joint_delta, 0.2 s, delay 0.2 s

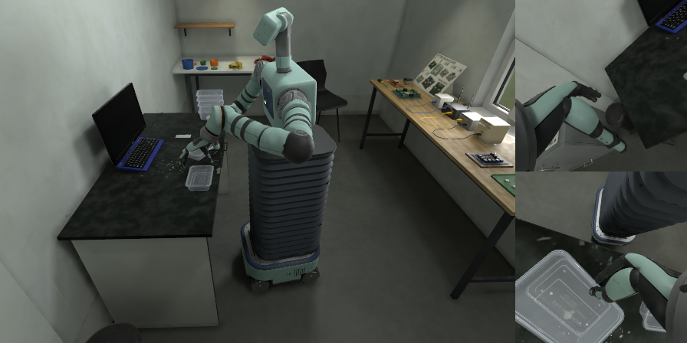R joints 23 37 -43 118 73 -126 -40, 368 -214 53, 57 -47 -67, -51 43 -74, 3, tips 13 30 104, 17 45 105, 4 46 105. L joints 38 91 -26 134 89 -84 83, 420 301 302, 0 -1 -100, -100 0 0, 81, tips 13 10 103, 18 -89 104, 3 -90 105. Torso joints 280. Base. Camera 388 1199 881, -17 -80 -57, -98 20 0

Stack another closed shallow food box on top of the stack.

R477605593585631451578497t501513496i500492497m500495498 Lt500500500i500500500m500500500 B500500500
